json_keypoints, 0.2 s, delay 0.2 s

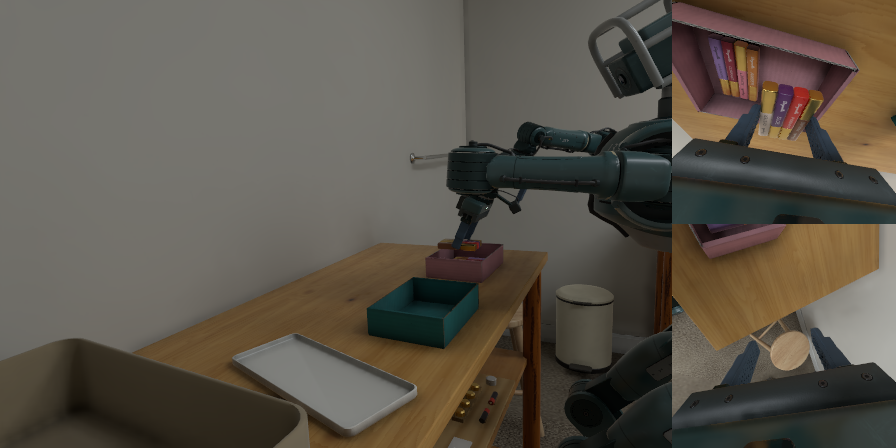R 402 -305 942, 39 -3 -92, 91 -17 39, 72. L 454 -10 869, 41 -2 -91, 6 100 0, 63. Base. Camera 151 1135 1113, 50 -85 -15, -86 -50 -7
{"right": {"points": [354.7, -301.7, 1052.3, 359.9, -297.4, 923.8, 443.5, -313.0, 959.9]}, "left": {"points": [404.6, -7.0, 978.2, 456.0, 31.8, 868.8, 451.1, -51.3, 868.7]}, "base": [0.0, 0.0, 0.000]}

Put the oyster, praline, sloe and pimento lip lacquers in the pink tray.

{"right": {"points": [354.9, -301.8, 1052.4, 359.9, -297.3, 923.9, 443.6, -313.0, 959.9]}, "left": {"points": [405.4, -6.7, 928.2, 456.8, 29.0, 818.7, 451.5, -48.8, 818.6]}, "base": [0.0, 0.1, 0.000]}
